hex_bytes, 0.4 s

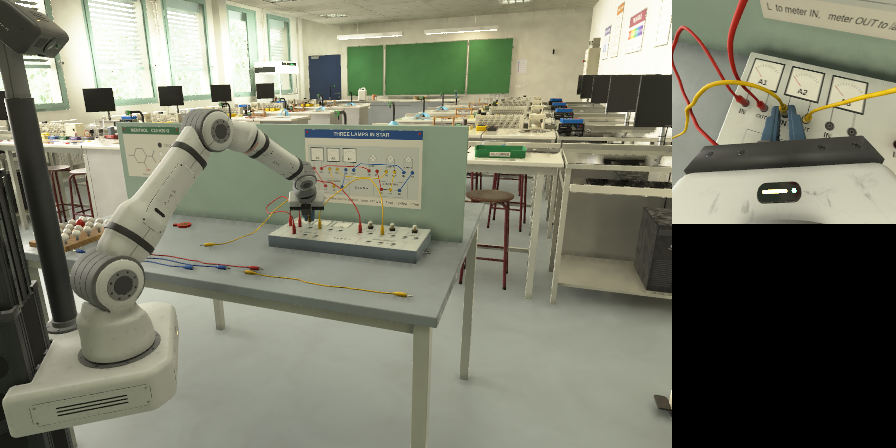R -102 442 1551, 2 76 65, 100 1 -4, 11. Base. Camera 525, -1 29 96, 100 3 0

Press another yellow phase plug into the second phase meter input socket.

7C4801857800800800FEE800800800
